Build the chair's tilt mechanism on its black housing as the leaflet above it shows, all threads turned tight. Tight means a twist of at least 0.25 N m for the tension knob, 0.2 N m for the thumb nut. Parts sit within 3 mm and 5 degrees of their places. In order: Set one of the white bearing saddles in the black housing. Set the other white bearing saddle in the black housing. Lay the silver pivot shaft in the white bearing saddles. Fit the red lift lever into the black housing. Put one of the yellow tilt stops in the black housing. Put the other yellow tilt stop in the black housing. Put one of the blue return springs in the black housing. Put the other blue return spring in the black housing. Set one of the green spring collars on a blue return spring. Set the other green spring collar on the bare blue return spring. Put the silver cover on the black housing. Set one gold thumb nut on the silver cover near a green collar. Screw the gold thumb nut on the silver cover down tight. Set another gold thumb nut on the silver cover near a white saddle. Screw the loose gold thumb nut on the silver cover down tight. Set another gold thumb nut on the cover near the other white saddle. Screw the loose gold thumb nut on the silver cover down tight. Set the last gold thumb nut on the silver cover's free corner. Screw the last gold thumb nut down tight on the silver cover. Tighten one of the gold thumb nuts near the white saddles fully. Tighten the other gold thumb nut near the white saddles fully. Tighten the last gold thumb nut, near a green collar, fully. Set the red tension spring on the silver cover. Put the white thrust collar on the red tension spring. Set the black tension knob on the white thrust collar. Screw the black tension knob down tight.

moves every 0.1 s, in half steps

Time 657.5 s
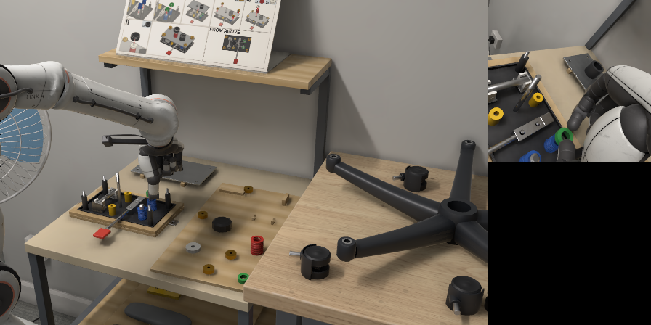C526 R445682579500600499485501599007t525545654i525584656m509563591r486559582l469559574e395577473

R503508500
R500508497
R500508497
R500510500
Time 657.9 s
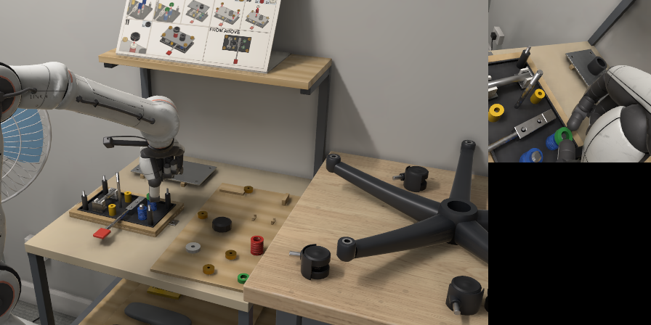C526 R445684579500600498485502599007t525545654i525584656m509563591r486559582l469559574e396577474

R500508500
R498506499
hold
R500502497
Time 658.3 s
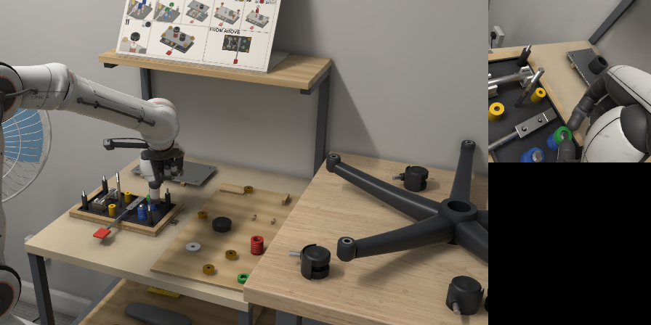C526 R445685579501600498485502599007t525545654i525583656m509563591r486559582l469559574e396577475

hold
hold
Rt500502500i500498500
Rt500501500i500499500
